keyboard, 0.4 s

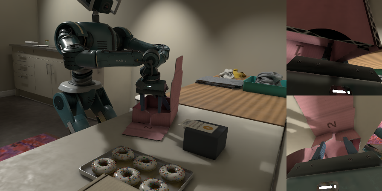R 47 283 917, 6 98 17, -96 1 28, 58. L 147 335 1138, 56 81 -16, 29 -1 96, 20. Base. Camera 1157, 1 24 97, 100 -5 0

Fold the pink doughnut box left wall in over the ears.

L> d1 x2
